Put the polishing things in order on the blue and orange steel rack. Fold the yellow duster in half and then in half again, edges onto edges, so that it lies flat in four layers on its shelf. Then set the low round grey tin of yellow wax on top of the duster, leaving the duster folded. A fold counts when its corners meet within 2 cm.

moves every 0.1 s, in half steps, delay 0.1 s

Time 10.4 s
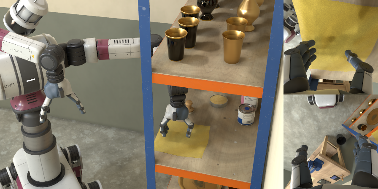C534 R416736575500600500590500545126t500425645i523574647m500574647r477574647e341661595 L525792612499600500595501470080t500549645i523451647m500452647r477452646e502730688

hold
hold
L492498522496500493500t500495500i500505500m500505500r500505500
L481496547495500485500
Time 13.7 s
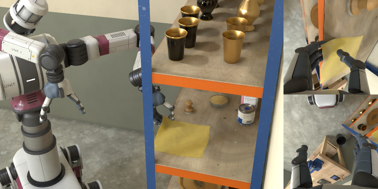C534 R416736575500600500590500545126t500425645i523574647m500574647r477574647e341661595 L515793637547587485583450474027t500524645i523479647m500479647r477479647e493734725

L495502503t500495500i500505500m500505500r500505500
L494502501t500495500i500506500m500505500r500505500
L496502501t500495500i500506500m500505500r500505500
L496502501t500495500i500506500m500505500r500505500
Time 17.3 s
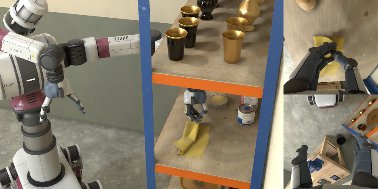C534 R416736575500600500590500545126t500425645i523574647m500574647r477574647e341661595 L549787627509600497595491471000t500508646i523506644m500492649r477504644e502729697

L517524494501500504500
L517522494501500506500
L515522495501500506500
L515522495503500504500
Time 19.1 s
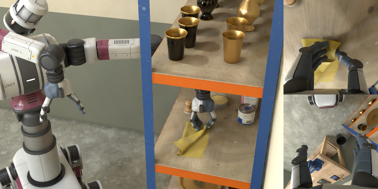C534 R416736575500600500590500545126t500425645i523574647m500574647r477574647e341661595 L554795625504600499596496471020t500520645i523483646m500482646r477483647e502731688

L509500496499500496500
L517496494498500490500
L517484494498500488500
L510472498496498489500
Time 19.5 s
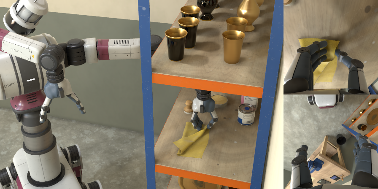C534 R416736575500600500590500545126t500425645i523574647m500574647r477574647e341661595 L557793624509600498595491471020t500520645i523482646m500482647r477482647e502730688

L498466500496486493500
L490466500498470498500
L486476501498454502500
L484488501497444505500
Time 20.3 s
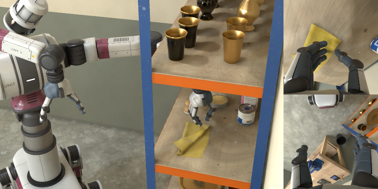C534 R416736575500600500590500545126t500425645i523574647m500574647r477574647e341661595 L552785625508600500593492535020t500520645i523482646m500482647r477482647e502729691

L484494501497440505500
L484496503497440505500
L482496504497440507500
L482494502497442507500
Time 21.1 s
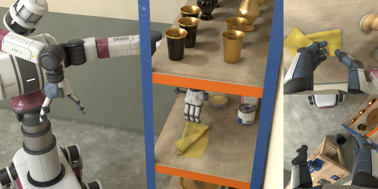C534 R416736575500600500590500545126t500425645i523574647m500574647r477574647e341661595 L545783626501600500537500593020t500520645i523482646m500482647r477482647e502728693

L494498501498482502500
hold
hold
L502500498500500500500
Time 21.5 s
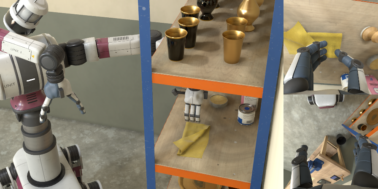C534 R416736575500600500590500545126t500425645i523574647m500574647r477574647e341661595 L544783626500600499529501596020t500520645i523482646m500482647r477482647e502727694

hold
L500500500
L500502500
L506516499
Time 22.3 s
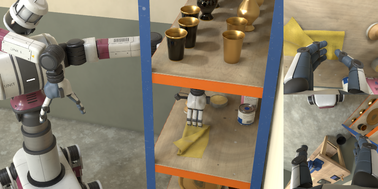C534 R416736575500600500590500545126t500425645i523574647m500574647r477574647e341661595 L547791625500600499530501595020t500520645i523482646m500482647r477482647e502730691

L506528499
L502520500
L500516500
hold
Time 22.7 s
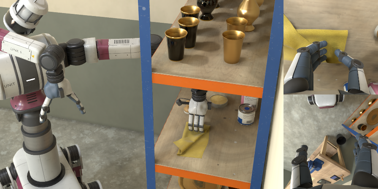C534 R416736575500600500590500545126t500425645i523574647m500574647r477574647e341661595 L548796625500600499531501595020t500520644i523482646m500482647r477482647e502731690

hold
hold
L505506497500508500500t500500501
L509506496500518500500
L513506495500524500500
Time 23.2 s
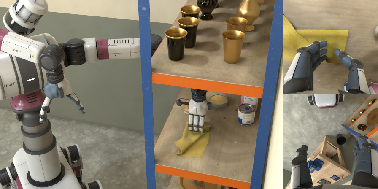C534 R416736575500600500590500545126t500425645i523574647m500574647r477574647e341661595 L549796624500600499536501593019t500519644i523482646m500482647r477482647e502731689

L515506493500530500500
L514506491500536500500
L514506489500540500500t500502501
L514506487500544500500
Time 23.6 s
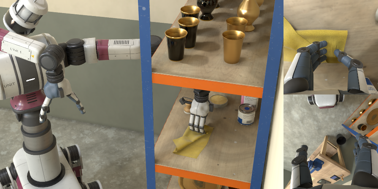C534 R416736575500600500590500545126t500425645i523574647m500574647r477574647e341661595 L551796623500600500555500583018t500518645i523482646m500482647r477482647e502731685

L511506483500546500500t500503501r500499500
L508506480500550500500
L504506479500554500500e499508476
L500506478500554500500t500503501
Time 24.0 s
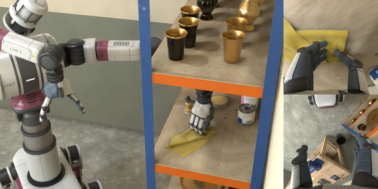C534 R416736575500600500590500545126t500425645i523574647m500574647r477574647e341661595 L553796619500600500583500555019t500519645i523482646m500482647r477482646e502731679

L495506476500554500500
L490506473500556500500
L484506473500556502500t500502501
L481506475500552502500
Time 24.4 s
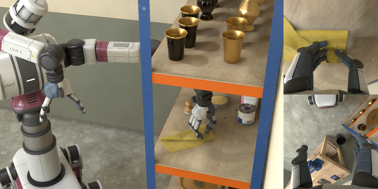C534 R416736575500600500590500545126t500425645i523574647m500574647r477574647e341661595 L552796615500600500597500523020t500520645i523482646m500482647r477482646e502731675

L479508476500550500500
L477508478498546500500e501508496
L476508480500542502500t500501501
L474508483500538502500
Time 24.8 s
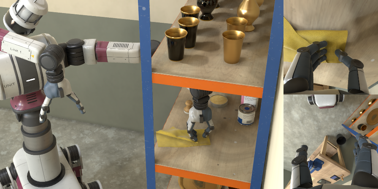C534 R416736575500600500590500545126t500425645i523574647m500574647r477574647e341661595 L547796610500600500599500489020t500521645i523482646m500482647r477482646e501732674

L476508484500534502500
L480508490500528502500m500499500
L480508492500522502500
L479508498500512502500t500500501
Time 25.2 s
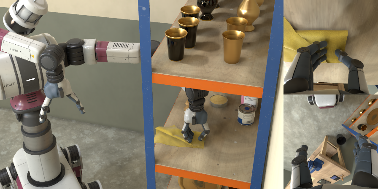C534 R416736575500600500590500545126t500425645i523574647m500574647r477574647e341661595 L543796607500600500594500467020t500521645i523482646m500482646r477482646e502731675

L475508505
L466508511
L458508515
L450508516t500499500
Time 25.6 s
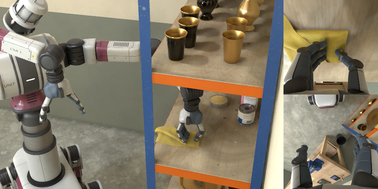C534 R416736575500600500590500545126t500425645i523574647m500574647r477574647e341661595 L537796608501600499593499464021t500521646i523482646m500482646r477482646e502731681

L445508519
L443508520
L443508520t500498499e500508531
L447508519
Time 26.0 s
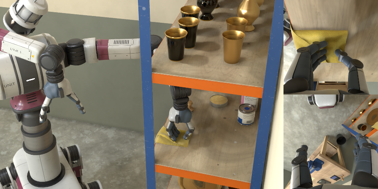C534 R416736575500600500590500545126t500425645i523574647m500574647r477574647e341661595 L524796612501600499593499464021t500520645i523482646m500482646r477482646e502731689

L453508518
L462506514t500499500
L471506510i500500501m500500501
L483506506r500500501
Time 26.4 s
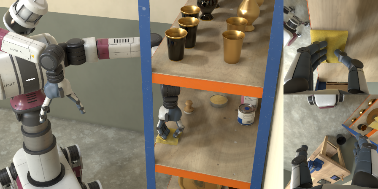C534 R416736575500600500590500545126t500425645i523574647m500574647r477574647e341661595 L516796615500600500593500464019t500519645i523482646m500482646r477482646e502731693

L493506504i500499501
Lt500500501
hold
Lt500501500m500498500r500499500
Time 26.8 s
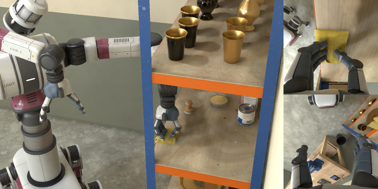C534 R416736575500600500590500545126t500425645i523574647m500574647r477574647e341661595 L515796615500600500593500464018t500519645i523483646m500483647r477483647e502731693

Lt500501500i500498501
Lm500498500
Lr500498500
hold
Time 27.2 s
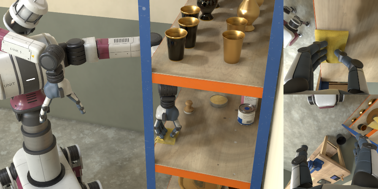C534 R416736575500600500590500545126t500425645i523574647m500574647r477574647e341661595 L515796615500600500593500464019t500519645i523483647m500482646r477482647e502731693

Li500497501
Lt500501501
hold
hold
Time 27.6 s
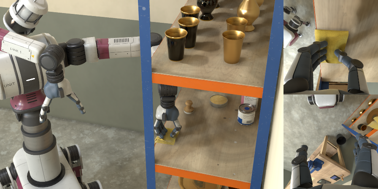C534 R416736575500600500590500545126t500425645i523574647m500574647r477574647e341661595 L515796615500600500593500464019t500519645i523483647m500482646r477481646e502731693

L501506504491500508500t500502501m500499501
L503504504481502516500r500501500
L503504505476502521500
L503502504474502522500i500497501m500501500
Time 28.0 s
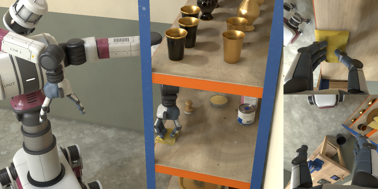C534 R416736576500600500590500545126t500425645i523574647m500574647r477574647e341661595 L515795615490599489593505462021t500520645i523483646m500481647r477482646e501731699

L503502504475502519500t500501500i500496501m500501499
L502502502478502515500
L502504502487500509500t500499499
hold
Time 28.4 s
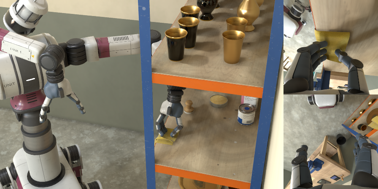C534 R416736575500600500590500545126t500425645i523574647m500574647r477574647e341661595 L515795616480595476591509461021t500521645i523482646m500482646r477482646e500732704

hold
Li500496502
L500504500498500500500
hold
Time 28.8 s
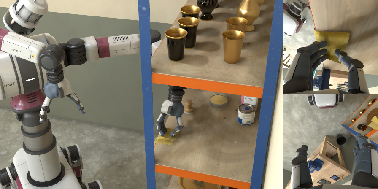C534 R416736575500600500590500545126t500425645i523574647m500574647r477574647e341661595 L516795616479595475591510461020t500519645i523482646m500482646r477482646e500732704

hold
Li500497502
hold
hold
Li500497502
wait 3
L499508496512500500500
L497510495522502500500i500496502
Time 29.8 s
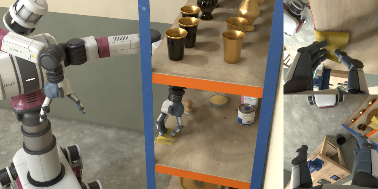C534 R416736576500600500590500545126t500425645i523574647m500574647r477574647e341661595 L515795616479595478591511461020t500519645i523482647m500482646r477482646e501732703

L497510495516510499500
L494508499506518499500
L492508500502528500500
L490508500500536500500
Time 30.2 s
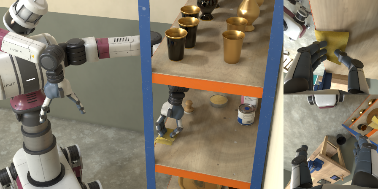C534 R416736575500600500590500545126t500425645i523574647m500574647r477574647e341661595 L515795615479597487587513453019t500519645i523482647m500482646r477482646e502732697

L487508498500538500500
L488508500500538500500t500501501e502508487
L488508500500538500500
L488508500500538500500
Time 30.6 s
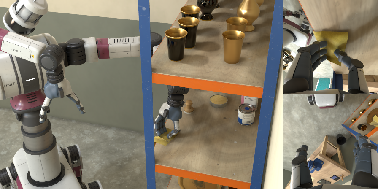C534 R416736575500600500590500545126t500425645i523574647m500574647r477574647e341661595 L512795615476597495569513429019t500519645i523482647m500482646r477482646e502732694

L488508502500534500500t500502501
L490508502500528502500
L494508501500518502500
hold
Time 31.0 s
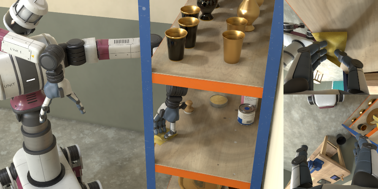C534 R416736575500600500590500545126t500425645i523574647m500574647r477574647e341661595 L510795615475597500554513417019t500519645i523482647m500482646r477482646e502732691

hold
hold
hold
Lt500503501i500497501
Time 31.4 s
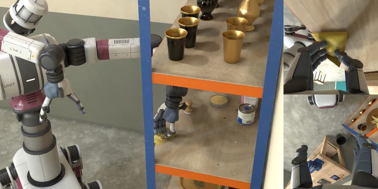C534 R416736575500600500590500545126t500425645i523574647m500574647r477574647e341661595 L510795615476597500553513416019t500519645i523482647m500482646r477482646e502732691

hold
hold
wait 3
L493512504499512494500
L489516506498524488500t500504501
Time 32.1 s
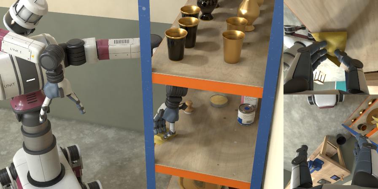C534 R416736575500600500590500545126t500425645i523574647m500574647r477574647e341661595 L510795615477597500551512415019t500519645i523482647m500482646r477482646e502732692

L487516507499530486500i500497501
L489516506499532484500
L489516506499532484500
L489516508497530484500
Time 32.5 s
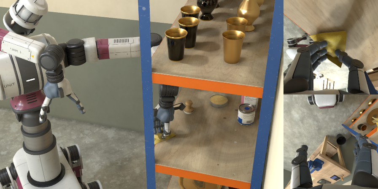C534 R416736575500600500590500545126t500425645i523574647m500574647r477574647e341661595 L508796616492600502529504404021t500520645i523482646m500482646r477482646e502731694

L491516508497526486500t500502501
L495516505498522490500
L497514505
L499514504502504500500i500497502
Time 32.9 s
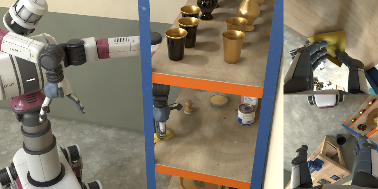C534 R416736575500600500590500545126t500425645i523574647m500574647r477574647e341661595 L507796617499600500517500402021t500521645i523482646m500482646r477482646e502731696

L500514502502502502500
Lt500501501
hold
hold
L500514502502490500500
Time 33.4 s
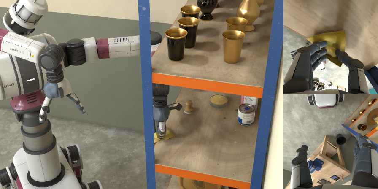C534 R416736575500600500590500545126t500425645i523574647m500574647r477574647e341661595 L507796617499600500517500401020t500520645i523482647m500482646r477482646e502731696

L504516501500480498500
L508516498500470498500
L510514498502464500500
L511514496502462502500e501510494
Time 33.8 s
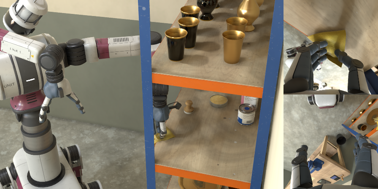C534 R416736576500600500590500545126t500425645i523574647m500574647r477574647e341661595 L508796616501600499533499405019t500519645i523483646m500482646r477482646e502731695

L512514498500460502500
L512514500500460502500t500503502i500496502
L514514499502460502500
L514514499502460502500i500495502m500501500
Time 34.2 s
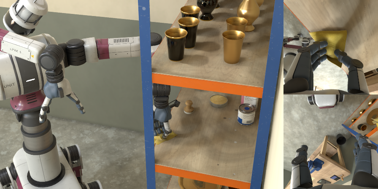C534 R416736576500600500590500545126t500425645i523574647m500574647r477574647e341661595 L509796615500600500558500418019t500519645i523483647m500481646r477482646e502732694

L515516501500460502500
L513516502500460502500t500504501
L513516503500460502500t500505501m500501500
L515516503500460502500
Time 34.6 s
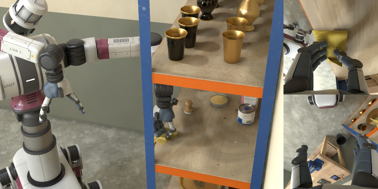C534 R416736575500600500590500545126t500425645i523574647m500574647r477574647e341661595 L512796615500600500581500441019t500518645i523482647m500481646r477481647e502731694

L515516503502458500500t500506502
L515516503502460500500
L513516503500466500500m500501500r500503500
L509516504500480500500
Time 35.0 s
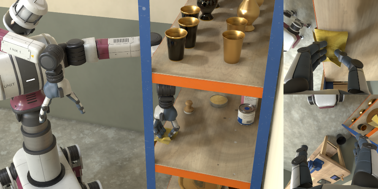C534 R416736575500600500590500545126t500425645i523574647m500574647r477574647e341661595 L514796615500600500594500465020t500519645i523481647m500482646r477482646e502731694

L505516503
Li500496501
hold
Lr500499500
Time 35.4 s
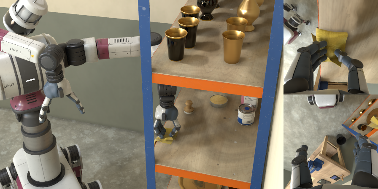C534 R416736575500600500590500545126t500425645i523574647m500574647r477574647e341661595 L514796615500600500595500468019t500520645i523481647m500482646r477483646e502731694

Li500497501
L502516502502498502500r500499501
Lm500501501r500499501
hold
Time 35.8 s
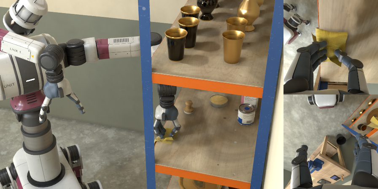C534 R416736575500600500590500545126t500425645i523574647m500574647r477574647e341661595 L514796615500600500595500469019t500519645i523481647m500482646r477483646e502731694

L503514504494500509500
L505514505482502522500t500505501i500498501r500498501
L509512506475502530500
L513512503476502531500m500499499r500499500
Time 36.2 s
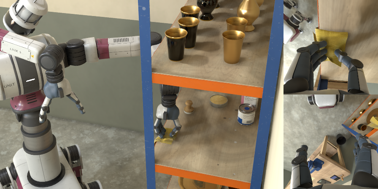C534 R416736576500600500590500545126t500425645i523574647m500574647r477574647e341661595 L515796616487599489594509467019t500520645i523481646m500483647r477482647e501732698

L520514498480500524500i500499501
L527514494485500517500r500501499
L535514491t500506502
L542514487i500503501e501512477
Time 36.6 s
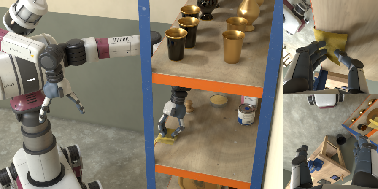C534 R416736576500600500590500545126t500425645i523574647m500574647r477574647e341661595 L519795615474594479592518466019t500519644i523478647m500482646r477482646e501732698

L548514486t500507503
L550514486i500504500
L548516486i500505500
L544516487i500505499
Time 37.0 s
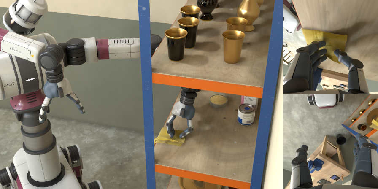C534 R415736576500600500590500545126t500425645i523574647m500574647r477574647e341661595 L528795612474594479592518465019t500519645i523479648m500482646r477483646e502734691

L538516488t500508502i500506499
L531516492i500506499
L520516496i500506499
Lt500509502
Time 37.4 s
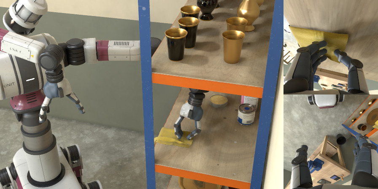C534 R415736575500600500590500545126t500425645i523574647m500574647r477574647e341661595 L534795610474594479592518465018t500518644i523481647m500482646r477483646e502734685

hold
Lt500509503
Lt500509503i500504500
hold
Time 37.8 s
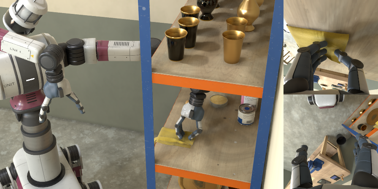C534 R415736576500600500590500545126t500425645i523574647m500574647r477574647e341661595 L534795610474594479592518465019t500519644i523483646m500482646r477483646e502734685

hold
hold
L506516499i500502500
L514516497
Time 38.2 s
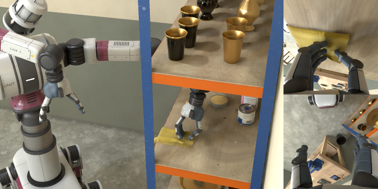C534 R415736576500600500590500545126t500425645i523574647m500574647r477574647e341661595 L534795610474594479592517465019t500519645i523483647m500482646r477483646e502734685

L523516493
L533516491
L540516488i500501500
L540516488
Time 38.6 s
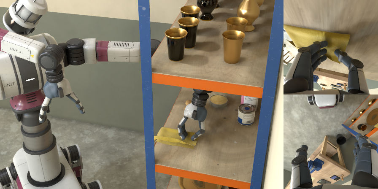C534 R415736576500600500590500545126t500425645i523574647m500574647r477574647e341661595 L539795608474594479592518465019t500519645i523483647m500482646r477483646e502734678

L538516488500500500500
L531516492i500501500
L524516495
L514516497i500501500
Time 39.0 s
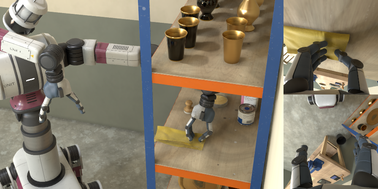C534 R415736575500600500590500545126t500425645i523574647m500574647r477574647e341661595 L546795606474594479592518465019t500519645i523482647m500482646r477483646e500735668

hold
hold
L504512501
L502496500
